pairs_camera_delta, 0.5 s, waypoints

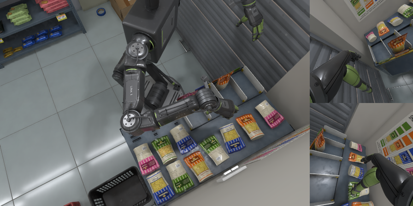R 297 38 987, 4 39 92, 100 -9 0, 96, tips 15 -10 124, 23 101 126, 6 104 126, -10 40 66, -21 39 60. L 479 -374 1138, 5 39 92, -60 -73 33, 96, tips 15 13 123, 21 -106 124, 4 -106 125, -12 -107 121, -29 -104 102. Base. Camera 1170, -4 -39 -92

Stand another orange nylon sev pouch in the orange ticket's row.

R: position x=+114 y=+37 z=+47 rotation rx=-5.2 ry=-2.3 rz=-8.0 thumb thumb_x=+0 thumb_y=+1 thumb_z=+1 index index_x=+0 index_y=+0 index_z=+0 middle middle_x=+0 middle_y=-2 middle_z=+0 ring ring_x=+0 ring_y=+0 ring_z=+1 little little_x=-1 little_y=+0 little_z=+0 | L: position x=+1 y=+0 z=+0 thumb thumb_x=+0 thumb_y=+0 thumb_z=+0 index index_x=+0 index_y=+0 index_z=+0 middle middle_x=+0 middle_y=+0 middle_z=+0 ring ring_x=+0 ring_y=+0 ring_z=+0 little little_x=+0 little_y=+0 little_z=+0 | base forward=+0 left=+0 turn_left=+0.0
